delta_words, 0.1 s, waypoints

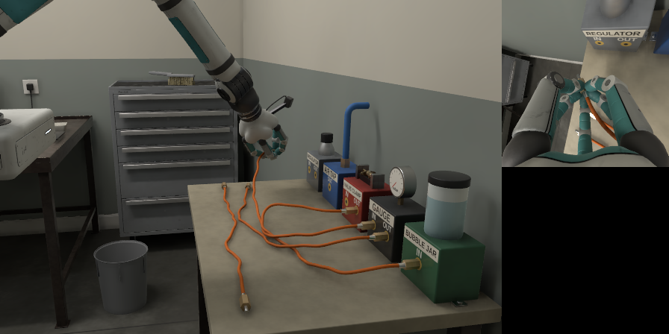R 60 282 1223, 39 77 51, -46 64 -61, 8, tips 0 -16 142, 12 -5 144, 7 8 143, -7 8 144, -12 -5 143. Base. Camera 384, 0 26 97, 100 0 0

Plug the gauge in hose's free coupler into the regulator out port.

R left 5 down 5 near 20 tipnear 4 cw 16 close 8t500512493i477508483m486482484r515482483l521507485 B500500500
